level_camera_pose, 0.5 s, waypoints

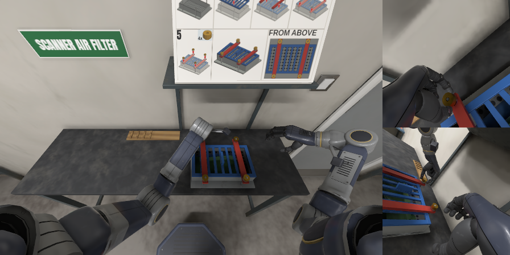R 376 504 341, -31 93 21, -76 -38 53, 65, tips 15 7 124, 21 86 126, 4 87 125, -12 87 122, -28 89 109. L 61 582 434, 0 100 0, -9 0 -100, 9, tips 7 -29 125, 24 -62 125, 7 -44 69, -10 -41 62, -22 -40 56. Base. Head 0 49. Camera 685, 0 75 66, 100 0 0
R594626335469593521424462553065t500500500i500500500m500500500r500500500l500500500 L515646358500600500491500400009t500500500i500500500m500500500r500500500l500500500 B500500500 E500500

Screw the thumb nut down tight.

R594626335469593521424462553064 L515646358500600500491500400006t491499500i508501501m500500499
